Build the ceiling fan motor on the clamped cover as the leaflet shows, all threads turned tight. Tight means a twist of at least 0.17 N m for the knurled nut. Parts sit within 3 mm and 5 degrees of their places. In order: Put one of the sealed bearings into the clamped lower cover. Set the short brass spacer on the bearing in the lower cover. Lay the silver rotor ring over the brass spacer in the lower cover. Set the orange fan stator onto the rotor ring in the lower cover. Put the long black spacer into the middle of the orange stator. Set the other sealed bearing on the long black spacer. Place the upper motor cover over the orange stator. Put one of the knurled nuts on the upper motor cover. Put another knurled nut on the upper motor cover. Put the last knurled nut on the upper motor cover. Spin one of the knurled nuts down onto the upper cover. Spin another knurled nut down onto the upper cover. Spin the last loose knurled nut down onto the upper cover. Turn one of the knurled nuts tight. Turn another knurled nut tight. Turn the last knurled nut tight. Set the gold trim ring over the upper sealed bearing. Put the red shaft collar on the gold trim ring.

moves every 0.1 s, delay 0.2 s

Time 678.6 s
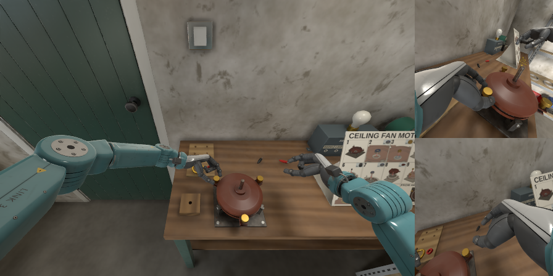C543 R568607330437564543556500583020t515522624i515572625m506544574e606601223 L507634335563557448436500423017t517476624i517431625m507456567e426565298 E500543

L498500494500467500500
L498500492500465500500
L498500494500465501500m500500501e471560450
L498501495500462501500e492563447
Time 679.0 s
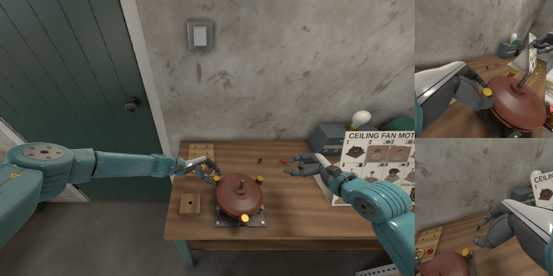C543 R568607330437564543556500583020t515522624i515572625m506544574e606601223 L507633335578557472467500406018t515477624i515430625m506457573e409574287 E500543

L500499496501457500500e513563448
L501499496501454500500e533559451
R500500500 L503499495501453499500e552550459
L505500495501452499500e566539467
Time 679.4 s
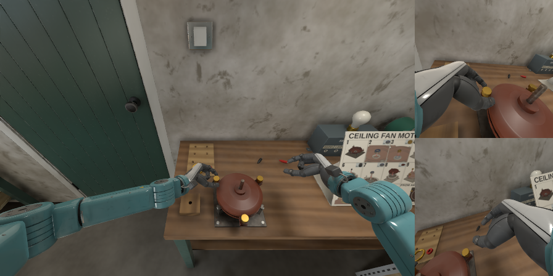C543 R568607330437565543556500583020t515522624i515572625m506544574e606601223 L507633334579558518522500403018t515477624i515430625m506457574e412599267 E500543

L506501495500452499500e577527475
L507500495500463500500e566514485
L506500496500481500500
Lt499502500
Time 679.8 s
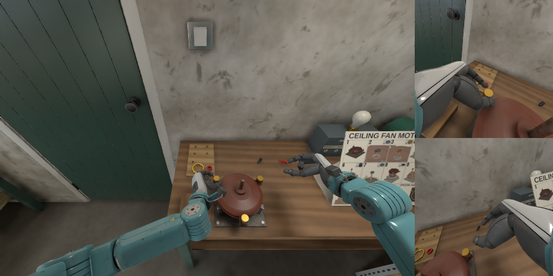C543 R568607330437565543556500583020t515522624i515572625m506544574e606601223 L506633334552557563578499437017t516476624i515430625m506457574e438611256 E500543

hold
hold
L503501500t499499500i500502500
L502502500t499497500i500504500
